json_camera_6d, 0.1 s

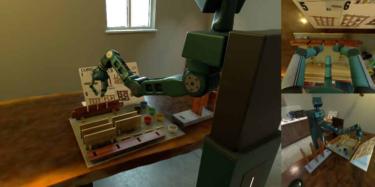R -243 0 1150, -7 93 36, 100 7 0, 29, tips 0 -23 152, 20 11 153, -20 11 152. Base. Camera 605, 2 -92 -39
{"arm": {"position": [-0.243, 0.000, 1.150], "rotation": [0.026, -0.361, 0.932, 0.997, 0.074, 0.001], "gripper": 0.029, "thumb": [0.000, -0.023, 0.152], "index": [0.020, 0.011, 0.153], "middle": [-0.020, 0.011, 0.152]}, "base": [0.000, 0.000, 0.000]}

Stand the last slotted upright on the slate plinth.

{"arm": {"position": [-0.243, 0.009, 1.154], "rotation": [0.026, -0.361, 0.932, 0.997, 0.074, 0.001], "gripper": 0.029, "thumb": [0.000, -0.024, 0.152], "index": [0.020, 0.011, 0.153], "middle": [-0.020, 0.011, 0.153]}, "base": [0.000, 0.000, 0.000]}
